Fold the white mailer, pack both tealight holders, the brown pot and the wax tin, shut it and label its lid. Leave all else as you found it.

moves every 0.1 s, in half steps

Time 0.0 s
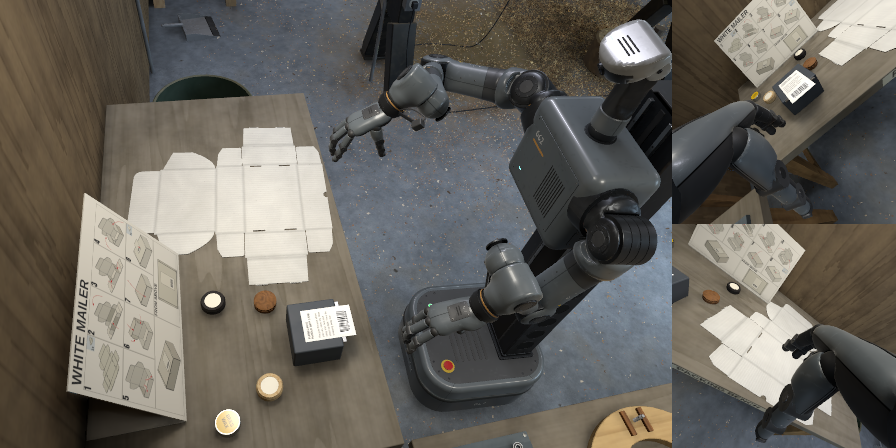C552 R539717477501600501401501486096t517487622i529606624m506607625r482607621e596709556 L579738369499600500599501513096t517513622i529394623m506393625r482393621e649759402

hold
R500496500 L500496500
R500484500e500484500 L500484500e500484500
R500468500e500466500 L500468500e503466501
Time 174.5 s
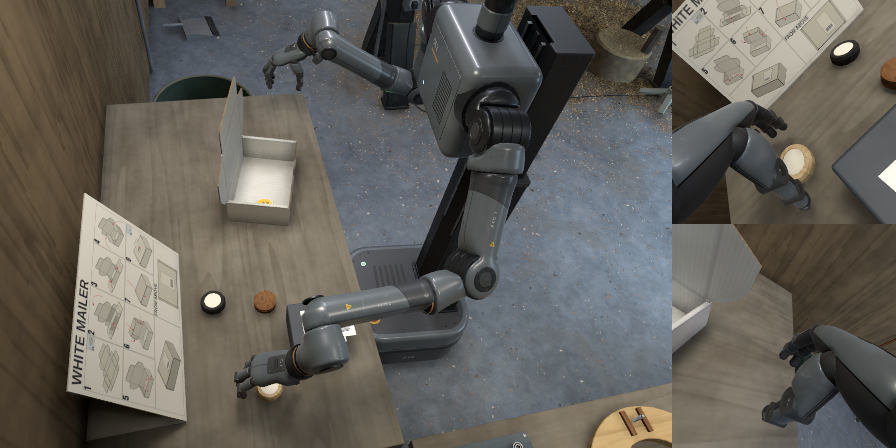C552 R489738566500600500401500512068t517504623i527589625m506589624r484589621e591732570 L493759349500600500600500501090t517507624i528400625m506400624r483400621e595714392

L501500502
L500506500t500498500i500502500m500504500r500504500
L500530496t500492500i499507500m500509500r501509500
L498548492t500489499i499510499m500512500r501512500
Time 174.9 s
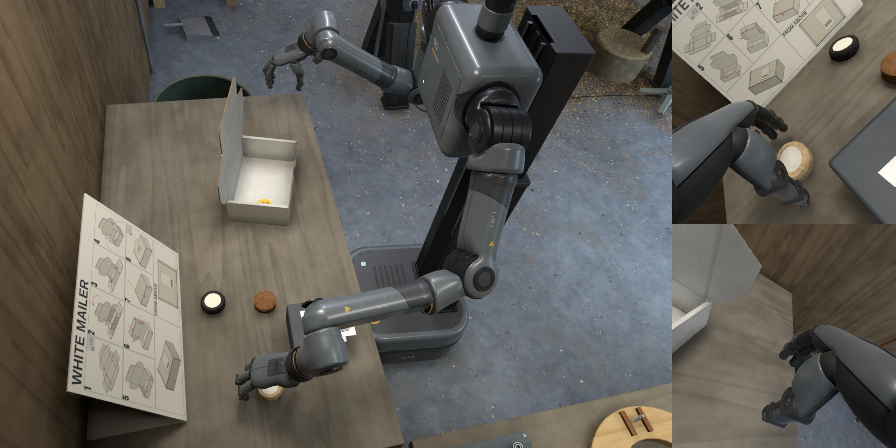C552 R489737566500600500401500512068t517504623i527589625m506589624r484589621e591732570 L493764349500600500600500501079t517501624i528405625m506406624r483406621e594714392

L497548495t500490499i499509499m500512500r501512500
L497532499t500490499i499509499m500512500r501512500
L501516502t500488500i499512500m500512500r501512500
Lt500487500i499513500m500512500r501512500
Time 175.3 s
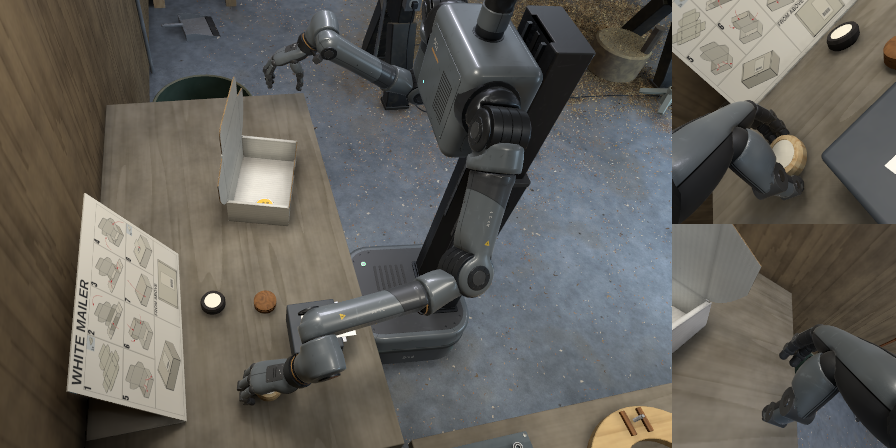C552 R489737567500600500401500512068t517504623i527589625m506589624r484589621e591732570 L493769348500600500600501501053t517489623i527418625m506419624r485421621e592715393

Lt500488500i499512500m500511500r500505500
Lt500497500i500501500m500499500r500501500
Lt501490499i500502499m500500499
Lt502483498i500505499m500501499
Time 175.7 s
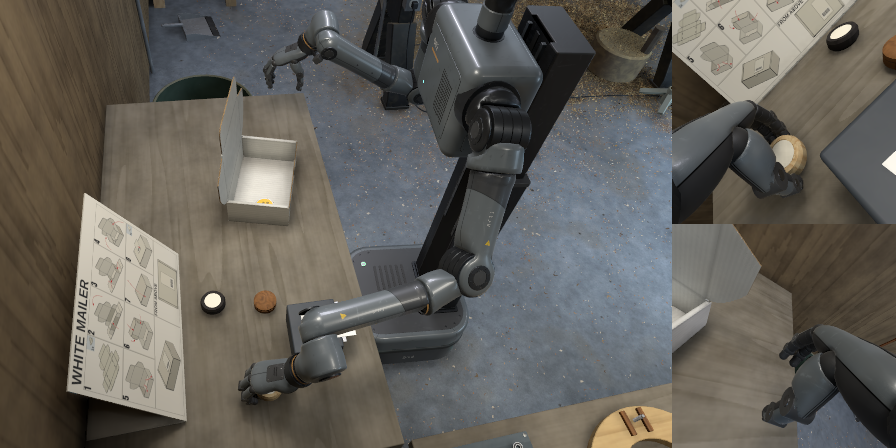C552 R489738567500600500401500512068t517504623i527589625m506589624r484589621e591732570 L493769348499600500600501501052t517488623i527419624m506420624r485424621e593715393

Li499507499m500503499
Lt501484498i499511499m500507499r500502500
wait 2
L502490499
L502472499
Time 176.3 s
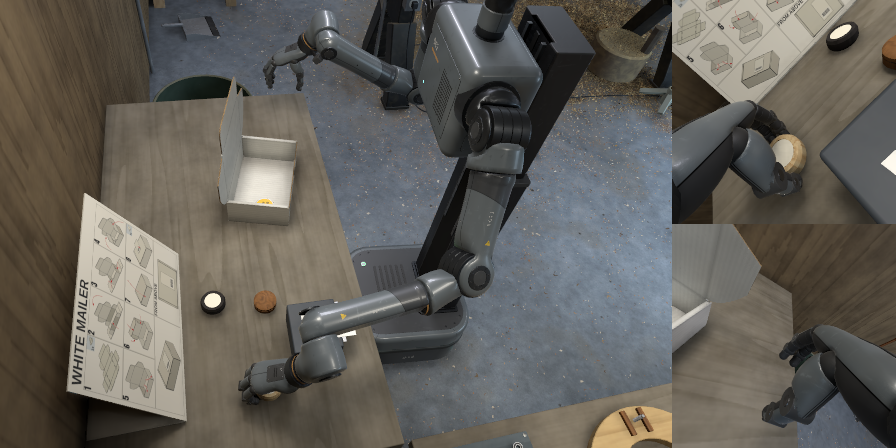C552 R489738567500600500401500512068t517504623i527589625m506589624r484589621e591732570 L493768348500600500600500501050t516487623i527419624m506420624r485426621e593715393

L499434498
L500406504
L499410533500508500500
L497434565502516499500
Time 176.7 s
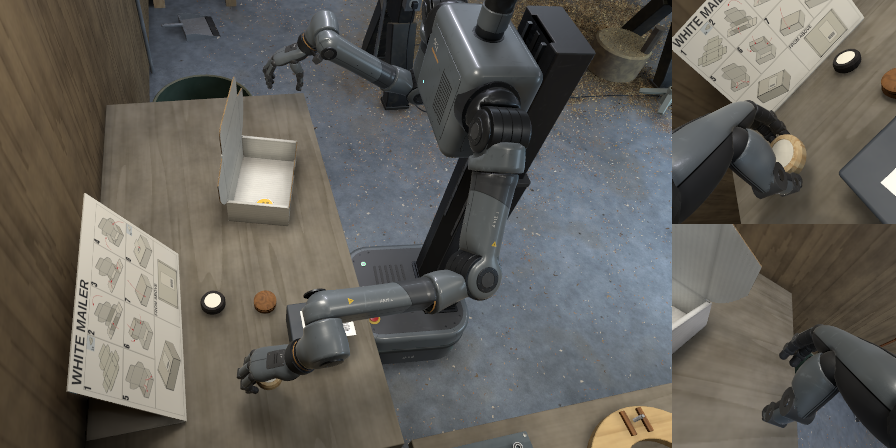C552 R489737566500600500401500512068t517504623i527589625m506589624r484589621e591732570 L493752351500600499600500499050t516487623i527420624m506420624r485426621e596712390

L495464589502522499500
L495484604500524500500
L496494613502526499500
L494494611503526501500
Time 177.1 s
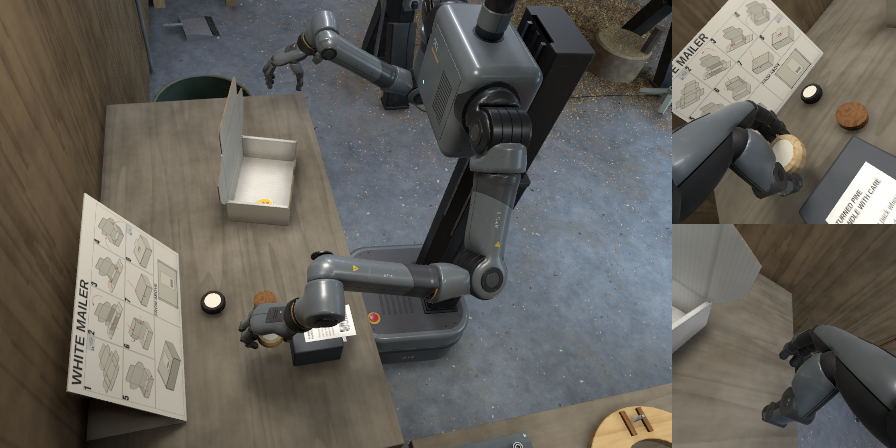C552 R489738566500600500401500512068t517504623i527589625m506589624r484589621e591732570 L492747372500600499598499482050t516487623i527420624m506420624r485426621e599714392

L494496611503528501500
L496496610502528499500
L496494610500526500500
L494494611501526502500t503484498e490516518
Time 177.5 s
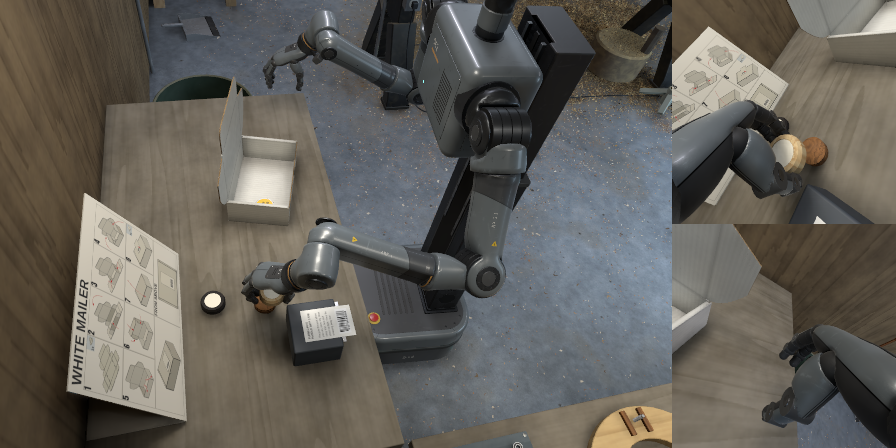C552 R489737566500600500401500512068t517504623i527589625m506589624r484589621e591732570 L491746396500600499593500462050t516487623i527420624m506420624r485426621e599717395

L494494611503526501500
L495494608502526499500
L494494611500526500500
L496496610500526500500
